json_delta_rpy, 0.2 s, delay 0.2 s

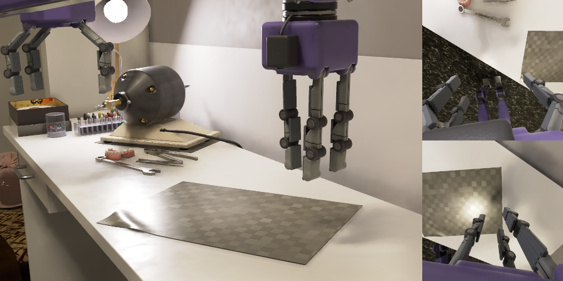R 461 -504 852, -1 1 -100, -48 -88 0, 36. L 553 -107 915, 0 0 -100, 0 -100 0, 128. Camera -235 -610 1025, 93 31 -21, 31 -95 -4

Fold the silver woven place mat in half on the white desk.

{"right": {"position": {"x": 0.7, "y": -1.0, "z": -1.2}, "rotation": {"roll": 0.1, "pitch": -0.1, "yaw": 1.9}}, "left": {"position": {"x": 0.1, "y": 0.1, "z": 0.0}}}
